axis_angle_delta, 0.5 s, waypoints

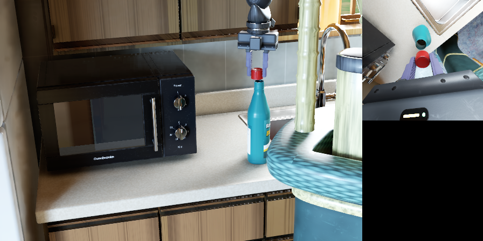R 224 411 469, 0 2 -100, 26 -97 -2, 34. Camera -1191 -263 913, 78 52 -35, 55 -84 -4

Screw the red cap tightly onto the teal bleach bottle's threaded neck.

position: 2.1 0.4 -0.5; rotation: 0.05 0.28 -0.96 0.1; gripper: 0.0
